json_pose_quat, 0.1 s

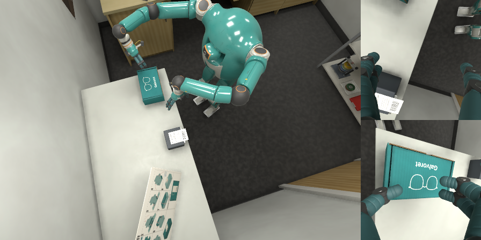R 538 -218 192, -13 50 -86, 17 86 47, 55, tips 0 -36 134, 12 36 135, -12 35 136. L 501 103 136, 5 -1 -100, -100 6 -5, 126, tips 0 75 145, 12 -74 146, -12 -74 147. Base. Camera 737 462 1145, -17 -24 -96, -80 60 -1
{"right": {"position": [0.538, -0.218, 0.192], "rotation": [0.083, -0.065, -0.962, -0.252], "gripper": 0.055, "thumb": [0.000, -0.036, 0.134], "index": [0.012, 0.036, 0.135], "middle": [-0.012, 0.035, 0.136]}, "left": {"position": [0.501, 0.103, 0.136], "rotation": [0.012, -0.684, 0.729, -0.021], "gripper": 0.126, "thumb": [0.000, 0.075, 0.145], "index": [0.012, -0.074, 0.146], "middle": [-0.012, -0.074, 0.147]}, "base": [0.000, 0.000, 0.000]}

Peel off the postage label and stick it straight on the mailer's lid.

{"right": {"position": [0.543, -0.219, 0.191], "rotation": [0.075, -0.079, -0.968, -0.227], "gripper": 0.047, "thumb": [0.000, -0.031, 0.132], "index": [0.012, 0.033, 0.135], "middle": [-0.012, 0.032, 0.135]}, "left": {"position": [0.502, 0.126, 0.138], "rotation": [0.060, -0.674, 0.732, -0.081], "gripper": 0.108, "thumb": [0.000, 0.062, 0.146], "index": [0.012, -0.061, 0.146], "middle": [-0.012, -0.062, 0.147]}}
